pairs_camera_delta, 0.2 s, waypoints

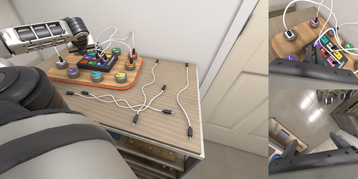R 479 213 -31, 0 73 69, -66 -52 55, 110. L -264 -190 623, -32 9 94, 89 -32 33, 12. Base. Head 49 44. Camera 425, 0 -73 -69

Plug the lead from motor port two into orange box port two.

R: position x=+0 y=+0 z=+0 | L: position x=+1 y=+12 z=+11 rotation rx=+0.0 ry=+0.1 rz=+0.0 grip=-12 | base forward=+0 left=+0 turn_left=+0.0 | head pan=-0.1 tilt=+0.0
